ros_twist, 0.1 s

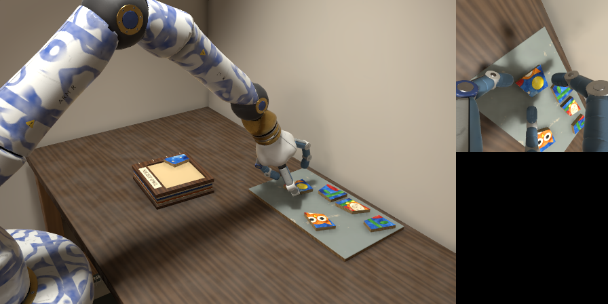R 716 48 46, 52 1 -85, 41 -88 25, 63, tips 0 -39 141, 34 20 141, -34 19 141. Base. Camera 67 -632 596, 50 73 -46, 83 -56 1

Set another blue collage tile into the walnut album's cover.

twist: {linear: {x: 0.038, y: -0.009, z: 0.007}, angular: {x: 0.00, y: 0.00, z: -0.15}}
gripper: {position: 0.064}
thumb: {thumb_x: 0.000, thumb_y: 0.010, thumb_z: -0.004}
index: {index_x: 0.000, index_y: 0.000, index_z: 0.000}
middle: {middle_x: 0.000, middle_y: 0.000, middle_z: 0.000}
cmd_vel: {linear: {x: 0.000, y: 0.000}, angular: {z: 0.00}}
